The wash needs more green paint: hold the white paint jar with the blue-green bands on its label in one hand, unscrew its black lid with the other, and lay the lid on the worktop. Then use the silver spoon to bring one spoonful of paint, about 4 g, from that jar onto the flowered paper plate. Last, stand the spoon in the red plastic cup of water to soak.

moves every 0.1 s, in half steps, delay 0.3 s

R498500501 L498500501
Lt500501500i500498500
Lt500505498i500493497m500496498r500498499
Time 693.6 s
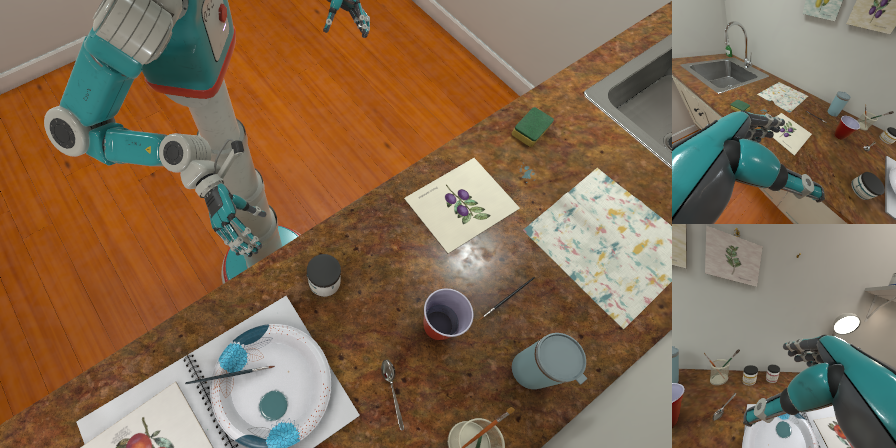C564 R468664330575561474501459409063t510492581i514569582m503570583r492570580l481569568e392659373 L502665437498549413401486494063t510508581i514431582m503430583r492430580l481431568e439667486

R497498500 L497498500t500511494i500488493m500490494r500493496l500496498
Lt499514491i500482488m500487492r500487492l499492494
Lt500512490i500488491m500488492r500486491l498488489
Li500491492m500490493r500491494l498488488
Lt500504496i500495494r500494495
hold
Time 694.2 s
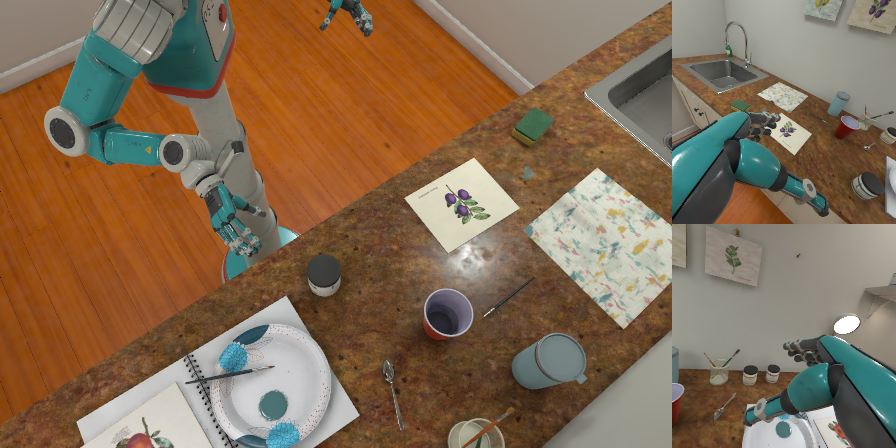C564 R468664330575561474501459409063t510492581i514569582m503570583r492570580l481569568e392659373 L502665437498549413401486494063t510517577i514421577m503422578r492423577l481429566e439667486

Li500497496
Li500498497r500499499
Lt501500500
Rt500499500i500502500
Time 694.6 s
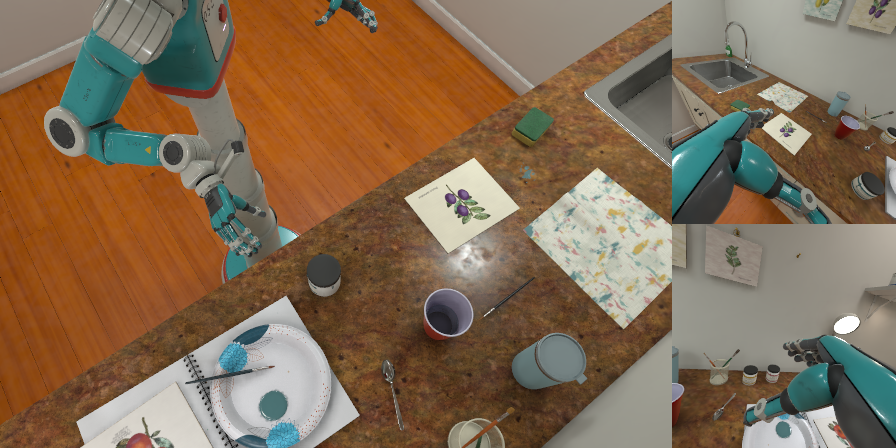C564 R468664330575561474501459409063t510492581i514569582m503570583r492570580l481569568e392659373 L502665437498549413401486494063t510524570i514413572m502412571r492413569l480418555e439667486

Rt500494498i500507497m500504498r500502499
Rt500488493i500513492m500511494r500508496l500504497
Rt500486490i500516489m500513492r500514492l499509493
Rt499488491i500512491m500513491r500515490l499511490
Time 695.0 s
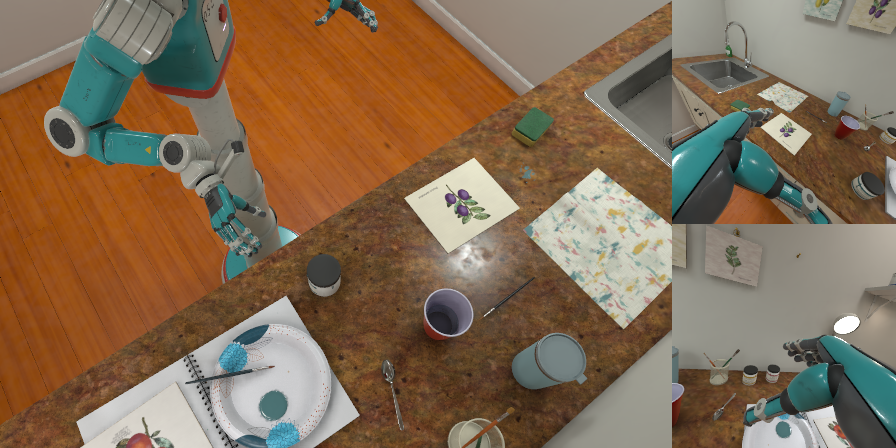C564 R468664330575561474501459409063t510492581i514570582m503570583r492570580l481569568e392659373 L502665437498549413401486494063t510525570i514413571m502412571r492412568l480417555e439667486

Ri500508493m500509493l498512489
Rt500497497i500504495r500506495
Ri500503496
Ri500502497r500501499l499502497
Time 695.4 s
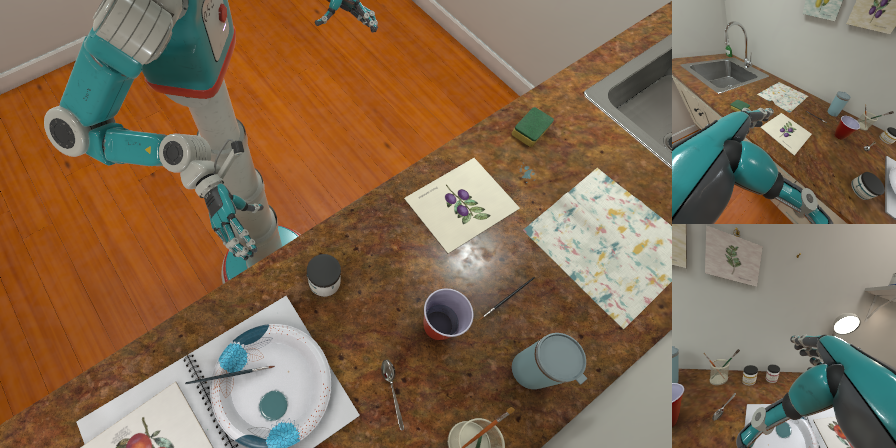C564 R468664330575561474501459409063t510478573i514583575m503582575r492583573l481575563e392659373 L502665437498549413401486494063t511524570i514413571m502412571r492412568l480417555e439667486

Ri500502497
Ri500502497
R504496499i500502497 L503494497
R512492495500500503500i500501497 L506486492499502498500
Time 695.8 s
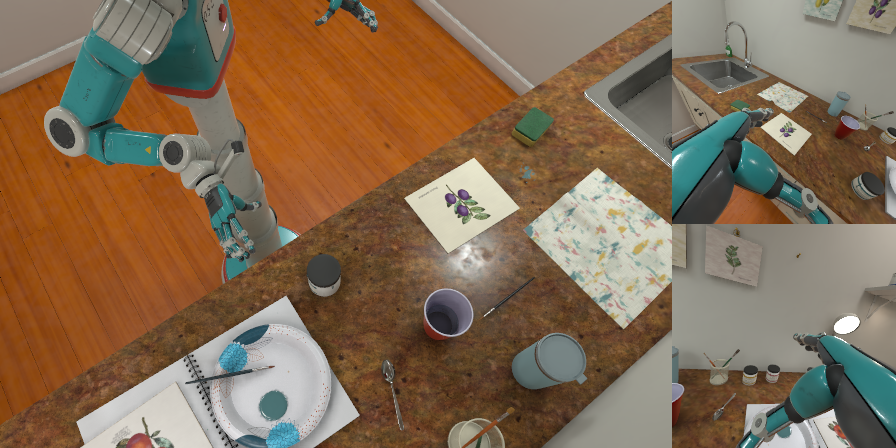C564 R468664330575561474501459409063t510476570i514586573m502588571r492588569l480582556e392659373 L502665437498549413401486494063t511524570i514413571m502412571r492412568l480417555e439667486

R526486488501498504500 L515474481496506498500
R541478483502496506500 L523462472494508500500
R557470474502496509500 L534448460494510500500
R569466469501496510500 L543438452492514499500
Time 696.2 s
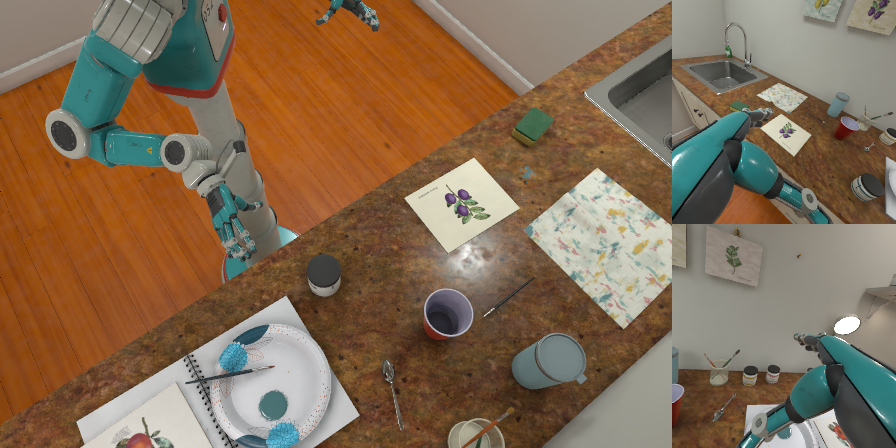C564 R469664329575561474502459409063t510476570i513587572m502588571r492588569l480582556e393659371 L503664436498548412401486495063t511524570i513413571m502412571r492412568l480417555e441667486

R577460467501496513500e583478412 L551426445490516498500
R582454469502494517500e588462413 L554420440490516498500
R569450479501492520500e582450426 L551416437490516498500
R553452491504490523500 L547418438490516498500
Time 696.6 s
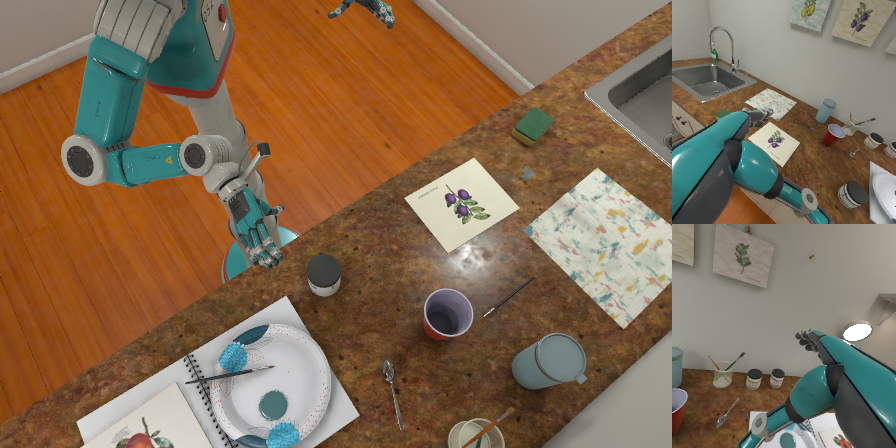C564 R481658324572566477507460408063t510476570i514587570m502588571r492588569l479582555e404659357 L509653428491544411401487503063t511525570i513413571m502412571r492412568l480417555e456666481

R533454508505488527500 L536430437489518496500
R518454521503488531500 L522446433489518496500
R502454536505486536500 L505466429489516499500e535462461
R487458546506484540500 L492482427490514498500e524470476
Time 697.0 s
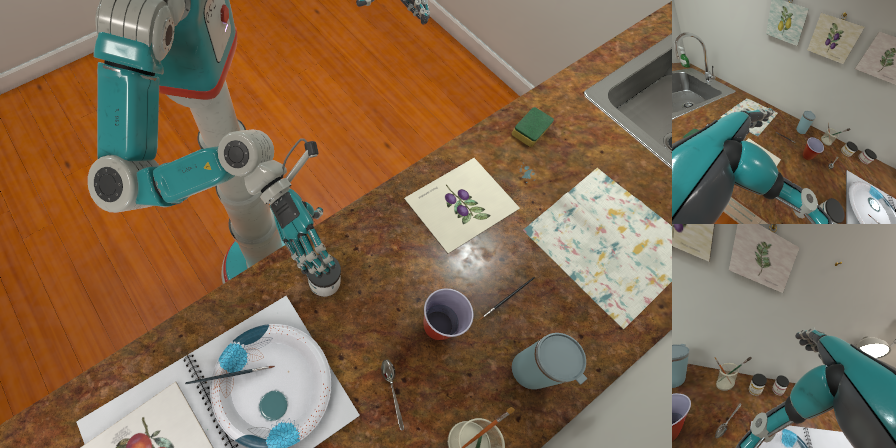C564 R497649319562576482517464408063t510476570i514587570m502588571r492588569l479582555e421649341 L521636414480538410402488516063t511525570i513413571m503412571r492412568l480417555e476657470

R481460554506482543500 L477502425490514498500e513482481
R479462555506482543500 L461518422490514498500e506492482
R479464552506484540500e548464498 L453530419490514498500e503496482
R481468548506486534500e541458499 L450534419490514498500e502496475
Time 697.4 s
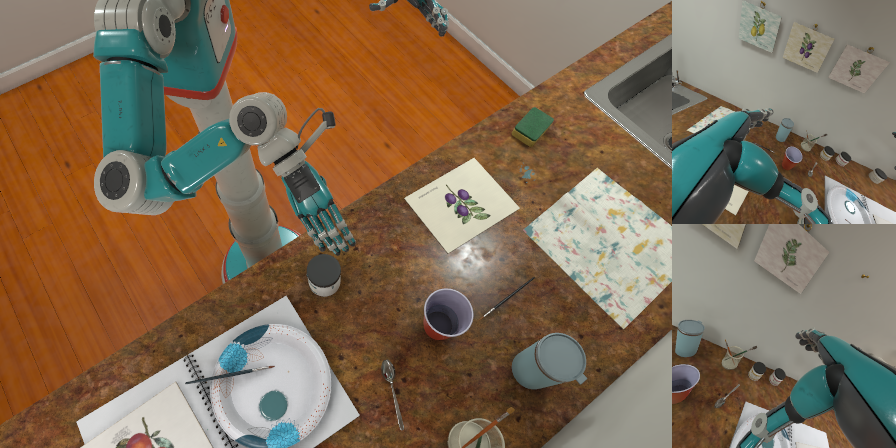C564 R498641325542590491535475410063t510476570i514587570m502588571r492588569l479582555e430638335 L524628398470532410405491529063t511525570i513413571m503412571r492412568l480417555e484649462

R484472540504488529500e526448496 L448536418492514499500e494502460
R486476533504490523500e515444495 L446536420492514499500e487510445
R488482523503494516500e507456496 L447532424492514499500
R492488515501496510500e506472500 L452528430492514499500e487500448
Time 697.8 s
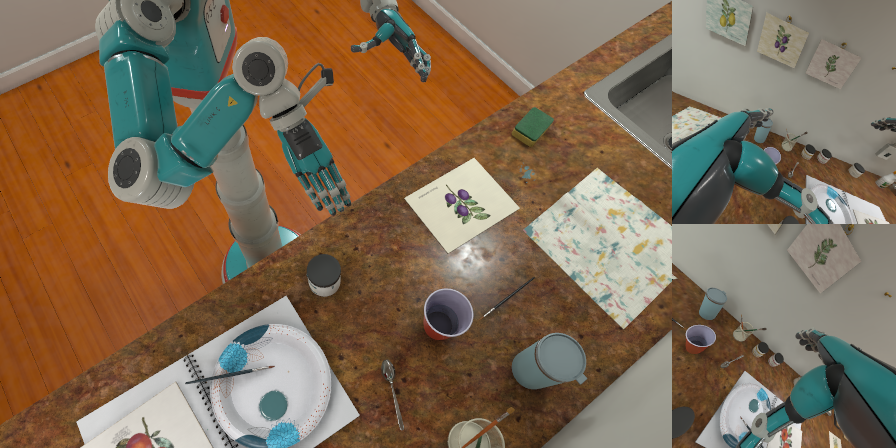C564 R494634336514599498550491414063t510476570i514587570m502588571r492588569l479582555e438629333 L515634380460526412408495540063t511525570i513413571m503412571r492412568l480417555e484648458

R495494510501498504500 L461522443493510498500e494490460
L469518458496508498500e499486469
L478512474497506500500e500488476
L486506483e500488482
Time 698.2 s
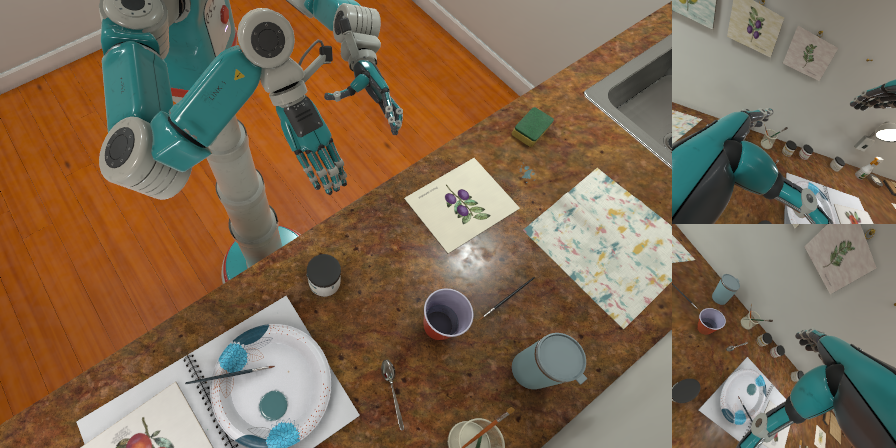C564 R491630340501600500555499417063t510476570i514587570m502588571r492588569l479582555e440619333 L504641363451521415413498549063t511525570i513413571m503412571r492412568l480417555e481650447

L490502495e501492489
L493500501499500498500
hold
hold
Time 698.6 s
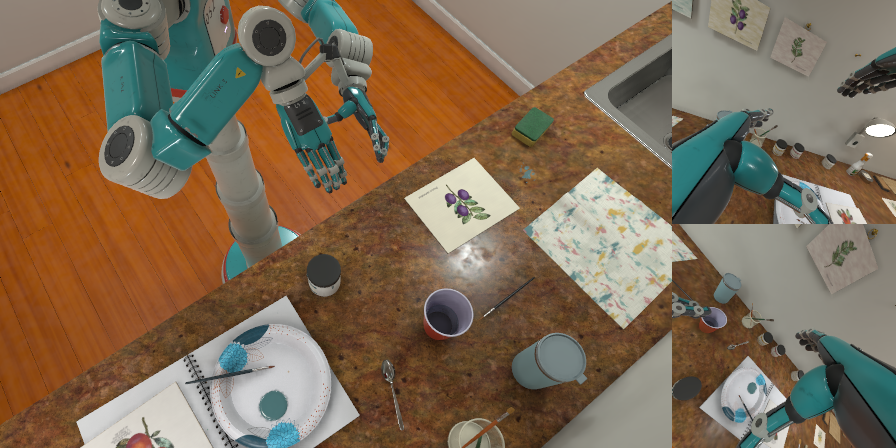C564 R492630341500600500556500417063t510476570i514587570m502588571r492588569l479582555e440619333 L500644355448519417415499553063t511525570i513413571m503412571r492412568l480417555e481648443

hold
hold
R497498505 L494496505
R495498507 L492496509
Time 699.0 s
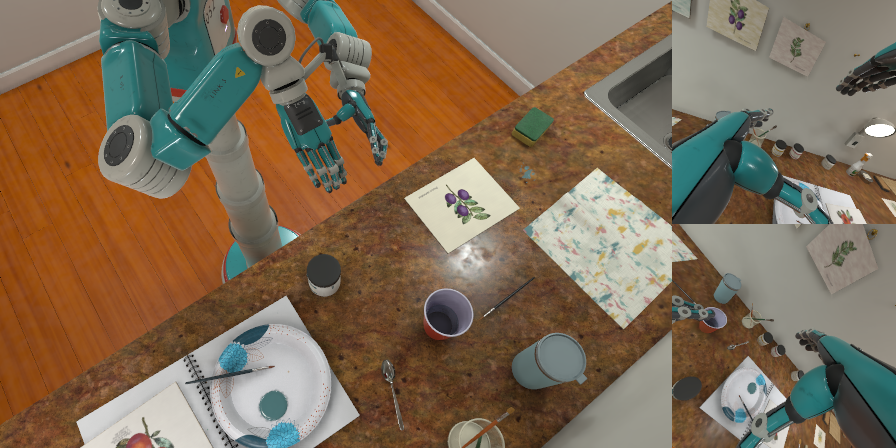C564 R492630341500600500556500417063t510476570i514587570m502588571r492588569l479582555e440619333 L500645355448519417415500553063t511525570i513413571m503412571r492412568l480417555e481648442

R495498507 L492496509
hold
R495498504
hold
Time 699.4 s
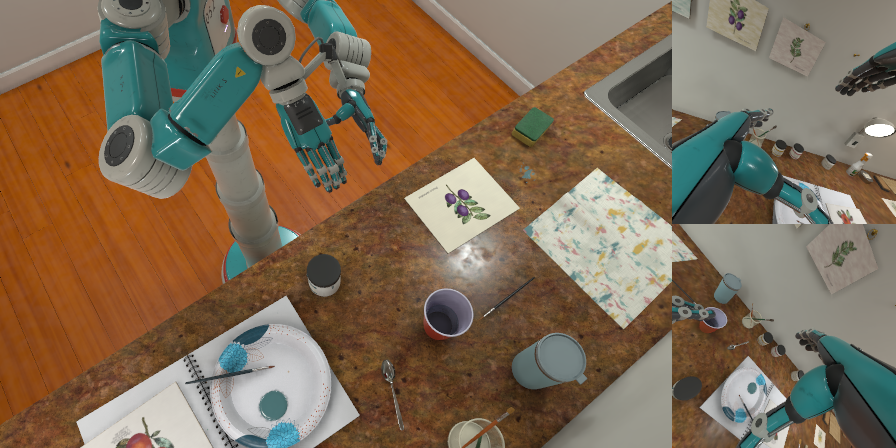C564 R491630341500600500556500417063t510476570i514587570m502588571r492588569l479582555e440619333 L500645355448519417415500553063t511525570i513413571m503412571r492412568l480417555e481648443

hold
hold
hold
hold
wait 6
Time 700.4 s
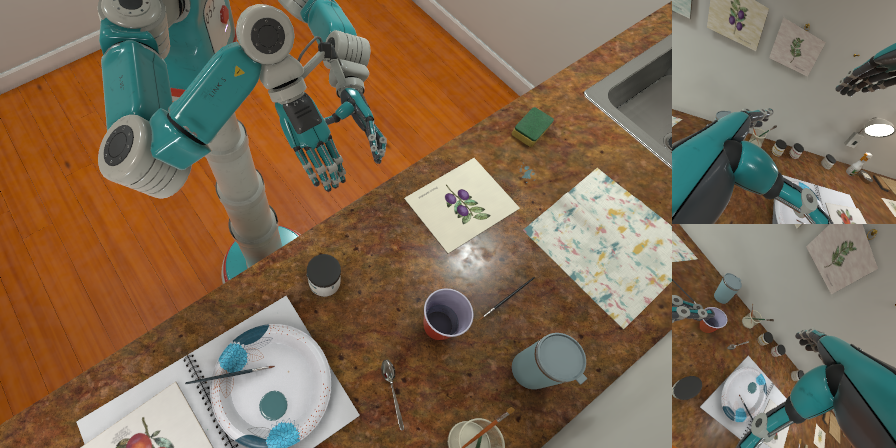C564 R491630341500600500556500417063t510476570i514587570m502588571r492588569l479582555e440619333 L499644355448519417415500553063t511525570i513413571m503412571r492412568l480417555e481648443

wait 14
R498504504 L494502505
R498512504e503510500 L494510505e496514493
R495518504e503520500 L495518504e495526491
R495524504e503528500 L495524504e498530491
R497530503e504532502 L495530504e496534493
R498536504e503538500 L497536505e496540493
R498544504e503542500 L497542505e496544493
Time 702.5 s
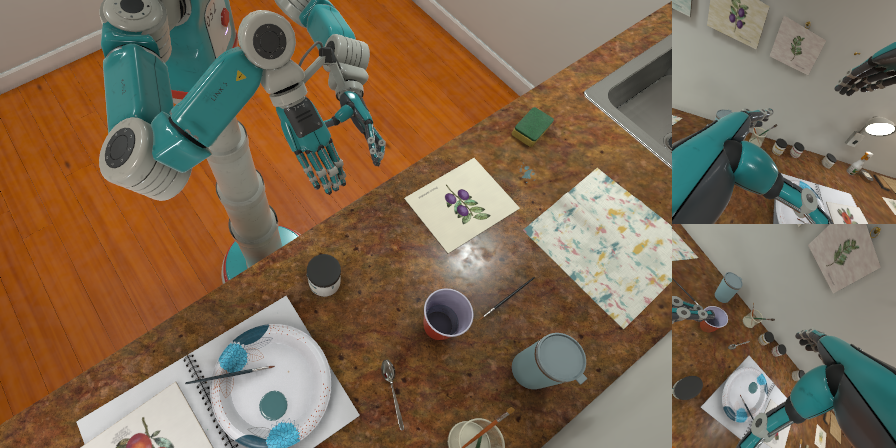C564 R491633341500600500556500417063t510476570i514587570m502588571r492588569l479582555e440621333 L499647355448519417415500553063t511525570i513413571m503412571r492412568l480417555e480652443

R498550504e500544500 L495548504e496546493
R497548503e500546500 L495548504e496546493
R495544504e502546499 L495544504e496544493
R495540504e503542500 L495540504e498542494
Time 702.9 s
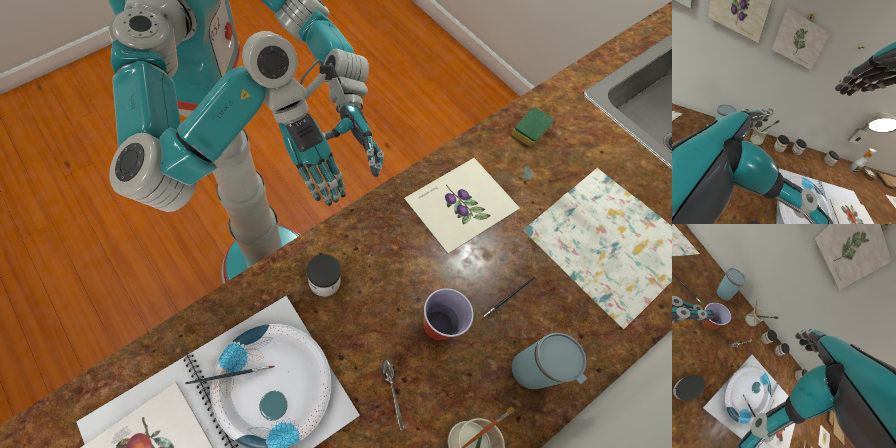C564 R491641341500600500556500417063t510476570i514587570m502588571r492588569l479582555e440629333 L499655355448519417415500553063t511525570i513413571m503412571r492412568l480417555e479661442

R497540503e503542500 L495538504e499540493
R498540504e503542500 L495538504e500540494
R498540504e503542500 L495540504e500540494
R497538503e503542500 L498538504e500540494
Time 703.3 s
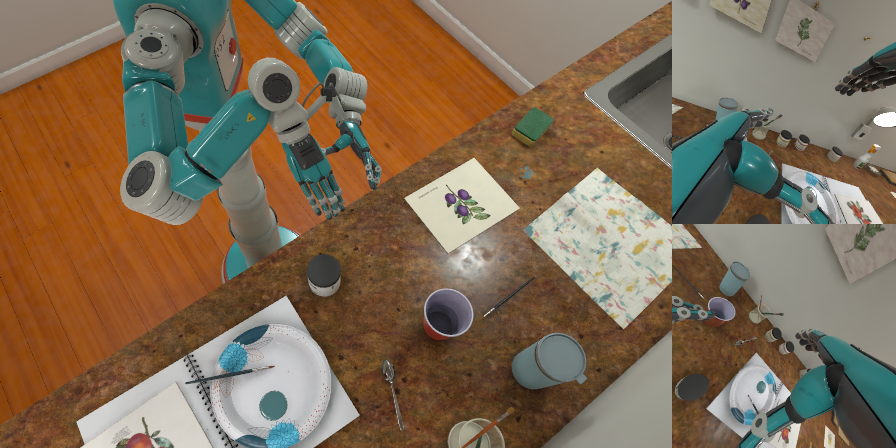C564 R491651341500600500556500417063t510476570i514587570m502588571r492588569l479582555e439638332 L499665355448519417415500553063t511525570i513413571m503412571r492412568l480417555e478671442

R497540503e503542500 L498538504e499542493
R497542505e503544500 L495542504e498544494
R497542505e503544500 L495540504e499542496
R497540503e503542500 L495538504e500540494
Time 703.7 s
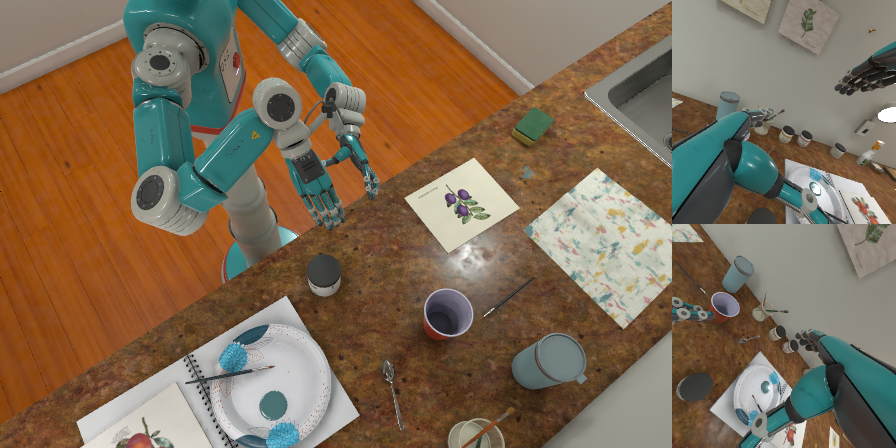C564 R491660341500600500556500417063t510476570i514587570m502588571r492588569l479582555e439647332 L499674355448519417415500553063t511525570i513413571m503412571r492412568l480417555e478680441

R497538503e503540500 L495538504e500540494
R497538503e506540500 L495538504e500540494
R497538503e506542500 L497538503e502540496
R497542503e503544500 L497540503e500542494
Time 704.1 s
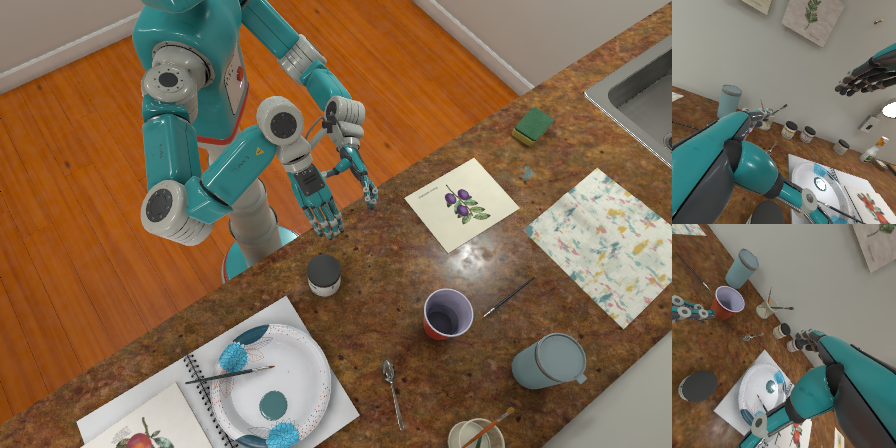C564 R491669341500600500556500417063t510476570i514587570m502588571r492588569l479582555e439656332 L499683355448519417415500553063t511525570i513413571m503412571r492412568l480417555e478690441

R498542504e503542500 L495540504e500542494
R498540504e504540499 L495540504e500540497
R497538503e503540500 L497538505e502540496
R497538503e503542500 L498538504e500540494
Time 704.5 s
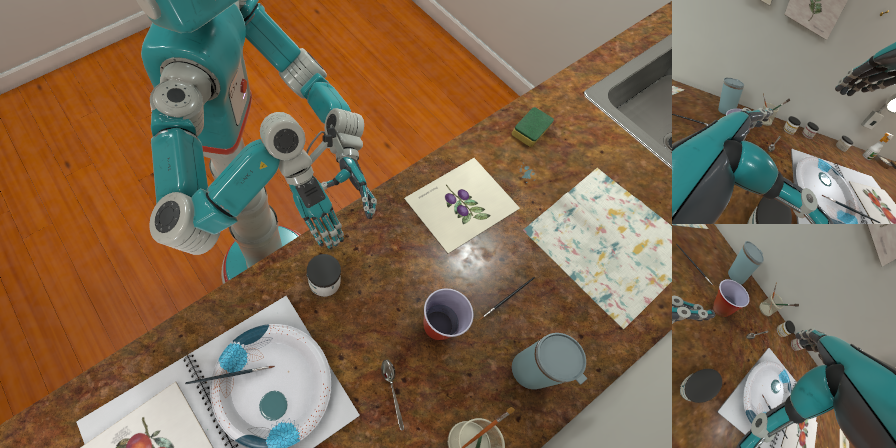C564 R491678341500600500556500417063t510476570i514587570m502588571r492588569l479582555e439665332 L499692355448519417415500553063t511525570i513413571m503412571r492412568l480417555e478699441

R497538503e506542500 L497538503e500540494
R498542504e503542500 L497540503e500542494
R498544504e503542500 L495542504e500544497
R497540503e503542500 L495540504e502542496
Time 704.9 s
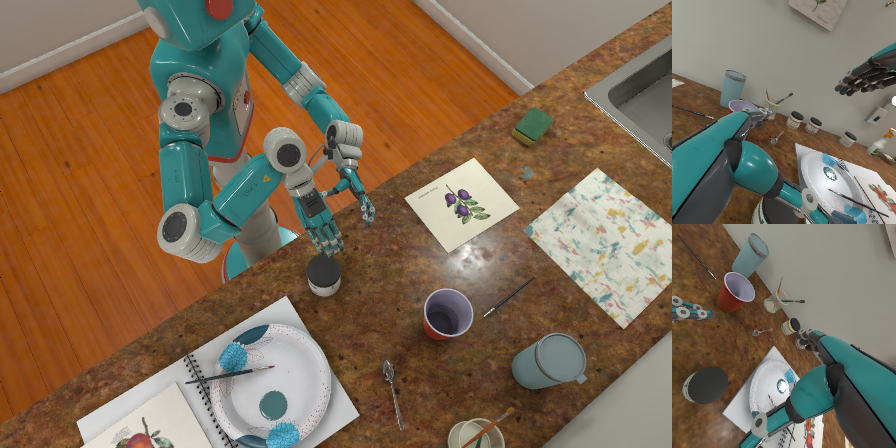C564 R491686341500600500556500417063t510476570i514587570m502588571r492588569l479582555e439673332 L499701355448519417415500553063t511525570i513413571m503412571r492412568l480417555e477708440

R497536503e504542499 L495538504e502540496
R497538503e504540499 L497538503e502540496
R498542504e504542499 L497540503e500542494
R498542504e504542499 L498540504e500542494
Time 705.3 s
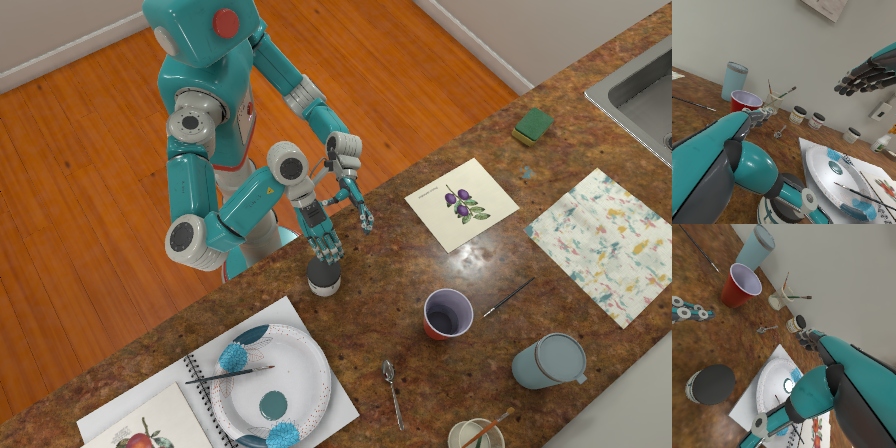C564 R491696341500600500556500417063t510476570i514587570m502588571r492588569l479582555e439682332 L499710355448519417415500553063t511525570i513413571m503412571r492412568l480417555e477718440

R497538503e504540499 L497538505e502542496
R497540503e503540500 L495540504e502542496
R497540503e503542500 L497540503e502542496
R497540503e504542499 L497538503e500542494
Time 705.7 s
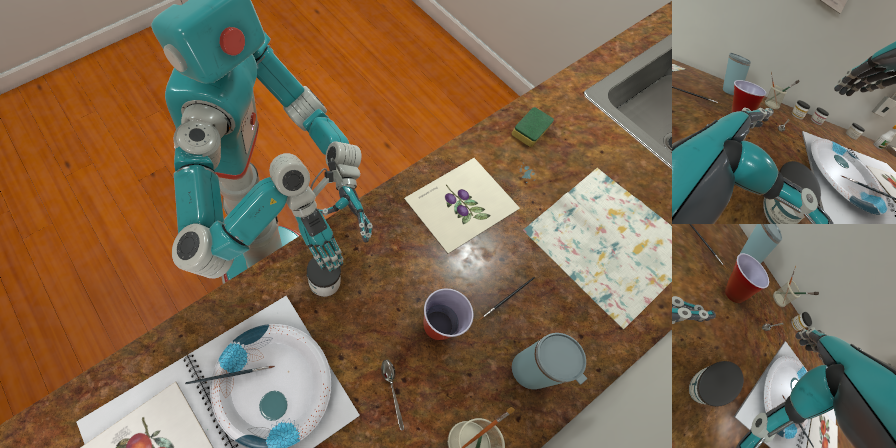C564 R491704341500600500556500417063t510476570i514587570m502588571r492588569l479582555e439691332 L499719355448519417415500553063t511525570i513413571m503412571r492412568l480417555e477727440

R497540503e504542499 L497538503e500542494
R497538503e504540499 L497538503e502542496
R498538504e504542499 L497538503e502542496
R498536504e506540500 L497536503e500542494
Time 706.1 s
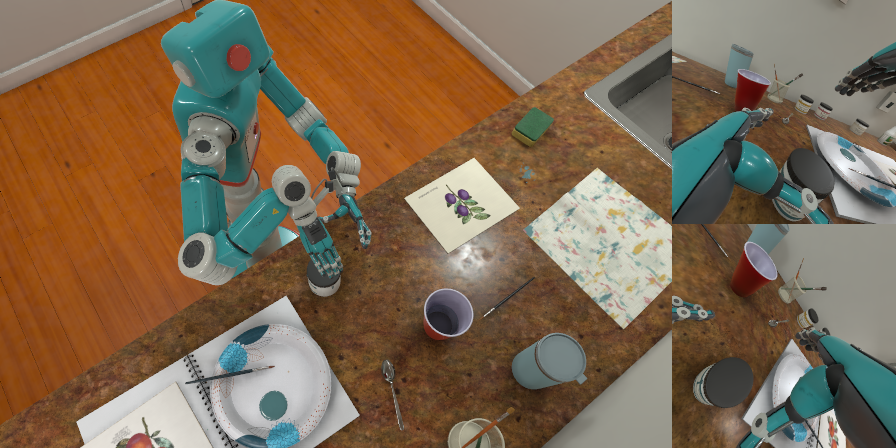C564 R491713341500600500556500417063t510476570i514587570m502588571r492588569l479582555e439699331 L499727355448519417415500553063t511525570i513413571m503412571r492412568l480417555e477737440

R497532503e507540499 L497532503e502542493
R497526503e508536501 L497526503e503538495
R497518503e506526500 L495518504e502526496
R497512503e503514500 L497510505e499514496
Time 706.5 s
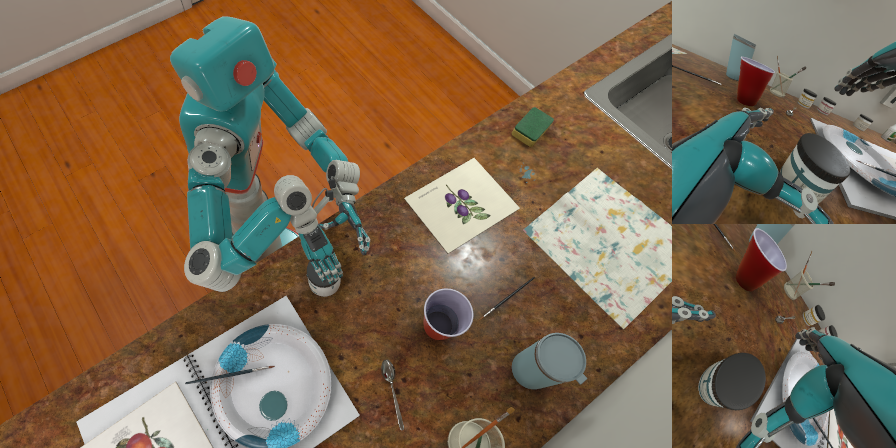C564 R491722341500600500556500417063t510476570i514587570m502588571r492588569l479582555e440708331 L499736355448519417415500553063t511525570i513413571m503412571r492412568l480417555e477747439

hold
L497502503
hold
hold
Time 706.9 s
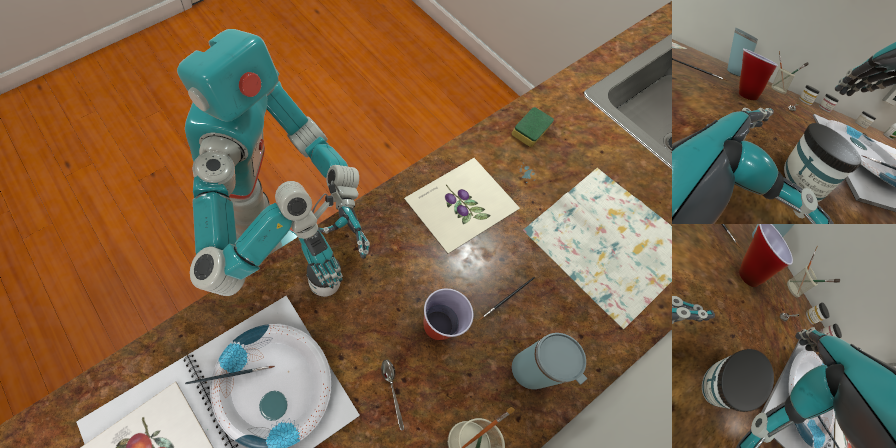C564 R491726341500600500556500417063t510476570i514587570m502588571r492588569l479582555e440714331 L499740356448519417415500553063t511525570i513413571m503412571r492412568l480417555e477753438

hold
hold
hold
hold
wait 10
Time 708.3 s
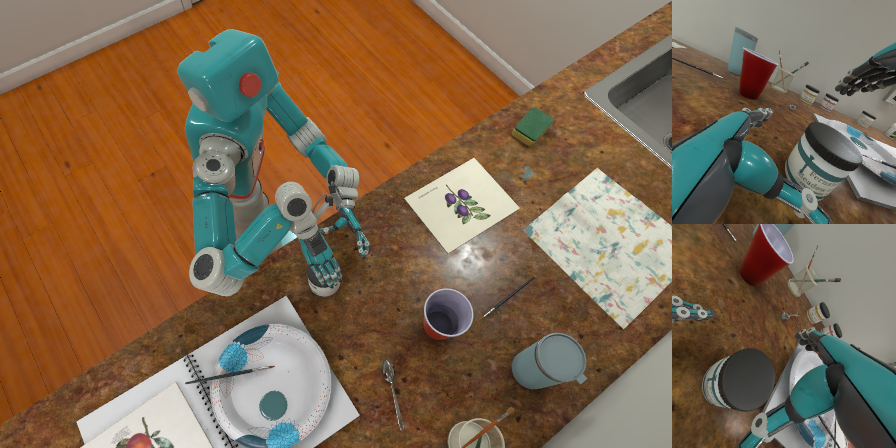C564 R491726341500600500556500417063t510476570i514587570m502588571r492588569l479582555e440714331 L499741355448519417415500553063t511525570i513413571m503412571r492412568l480417555e477753438

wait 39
R498500504i500499501m500499501r500498501l501500500 L497498503i501500499m500502501r500502502l500501501
R498508504t500504504i500496504m500495504r500495504l502496505 L494500500t499497503i501502501m500504503r500504503l501502503
R500520503r500495504 L492502494e505494496
R500532503498500501500i500496504m500495504r500495504l501496505 L487506485e509490495
R500542503t500502502i500495504m500495504r500495503 L482510479t500499501i500499498e508488491
R500542503m500496502 L479514473i500499498e504488486
R497536503i500497501m500499500 L477516470i500498498e503486482
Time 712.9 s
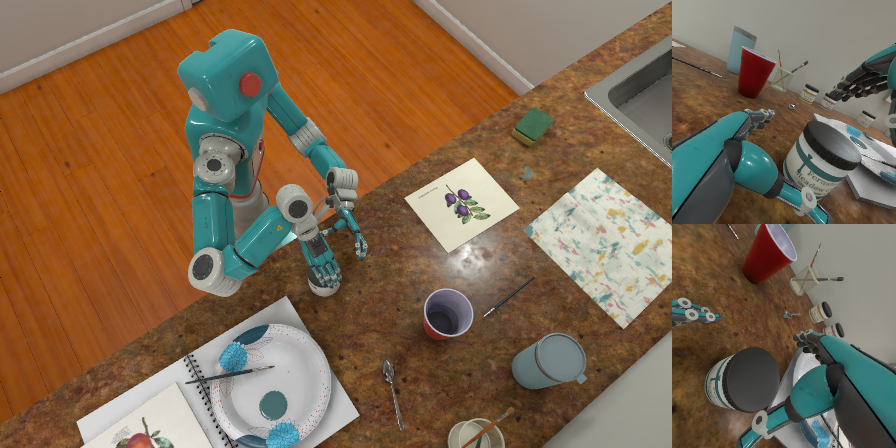C564 R491729341500600500556500417063t510479573i514584573m503584574r492584572l481579559e439714331 L498741354448519417415500553063t510522572i514416574m503416574r492416571l480420558e477753438

R497526503t500507503i500494503m500496501 L477516470i500498498e503484479
R498518504t500501500i501500500m500500501 L477514470e502482477
Rt500504502i500498501m500499501 L479514473e502482477
Rt501512505i500492503m500496501r500493505l500493505 L480512477e500482479
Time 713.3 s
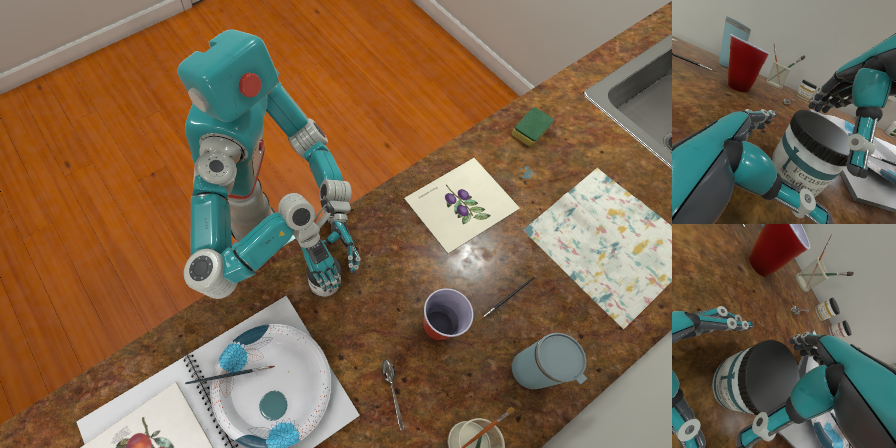C564 R491738341500600500556500417063t510480575i513579576m503580577r492580574l481578561e437716331 L494745348448519417415500553063t510522573i514417575m503416574r492416571l480420558e478751436

Rt500502502i500495503m500495503r500496503l500495504 L486508483e501484483
Rt500501501r500496503l500496503 L489504491e502486487
Rt500498500i500504499m500497503r500494503l500496503 L493500498e502492493
Rt500501501i500503498m500495503l500496503
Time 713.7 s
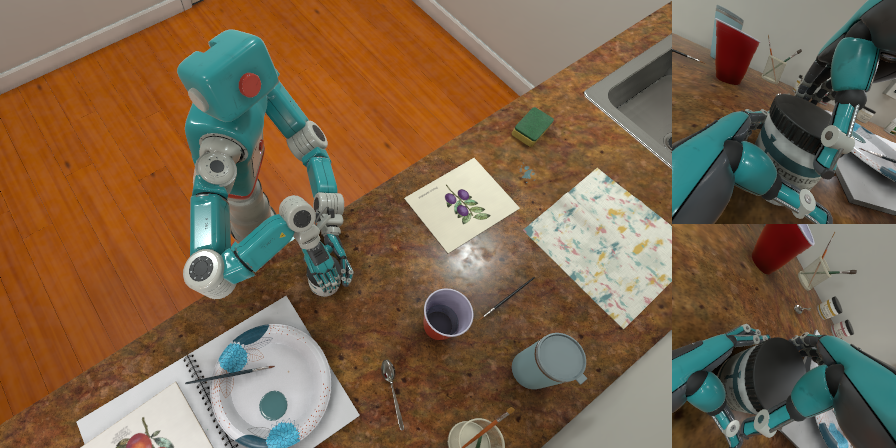C564 R492740342500600500556500417063t510489579i514573579m503576578r492577577l481574563e436716331 L491748341448519417415500553063t510522573i514417575m503416574r492416571l480420558e477748432

Rt500502501i500503498m500495502r500494502l500496503
Rt500507503m500494501r500495500l501497502 Li500498497
Rm500500499r500495500l501497502 Lt500495504i500517508m500505504r500504503l501504504
Ri500498501m500499501r500500499l500499500
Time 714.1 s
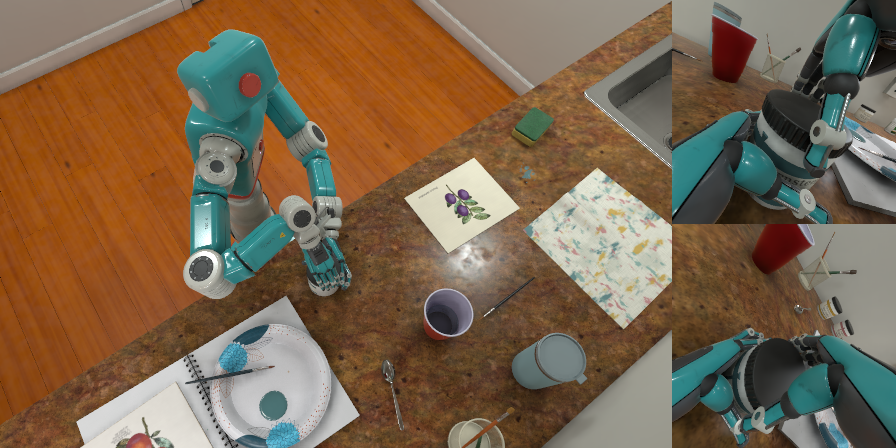C564 R492740342500600500556500417063t510488580i514576579m503572582r492570580l481569567e437716330 L490749340448519417415500553063t510522573i514417575m503416574r492416571l480420558e478747430

Rt500524503i500489504m500493501r500499500 Li500511505m500505503r500504503l501504504
Rt502542499i499480504m500488501 Lt500501499m500506504r500504503l500504504
Rt504551494i499477503m500485500r501499501 Lt500503497i500502501m500506503r500505503l500504503
Rt504547493m500483500r501494502 L495498504500500500500m500505503r500505503l500504503
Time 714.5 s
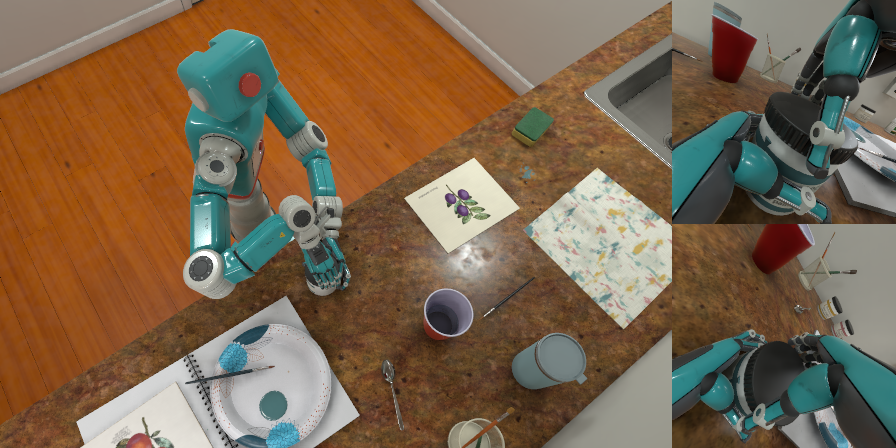C564 R491740342500600500556500417063t509488580i514576578m503571582r491568580l482566569e436716330 L490749340448519417415500553063t510519576i514428581m503420577r492419574l481423561e478747430

Rt504546493i499481502m500481500r501487502l500501500 Lm500506502r500505503l500507505
Rt504545493i499480502m501480500 L495498504m500505502r500504503l500504503
Rr502489502 Lm500505502r500504503l500504503
Rm501481500l500499501 Lm500504501r500505502l500504502
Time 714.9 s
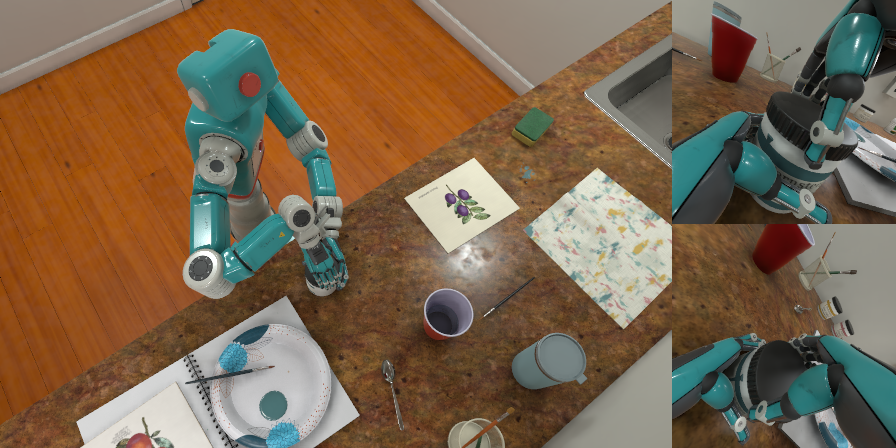C564 R491740342500600500556500417063t508495581i514569580m502571582r491570580l481566569e436716330 L490749340448519417415500553063t510521573i514426580m503426581r492425577l481428565e478747430

Lm500506500r500507501
Lm500502500r500506500
Ri499481502r502490501l500502499 Lt500487507i499513504m500505501r500505500l500502501
Lt502471511i499522505m500510501r500505501
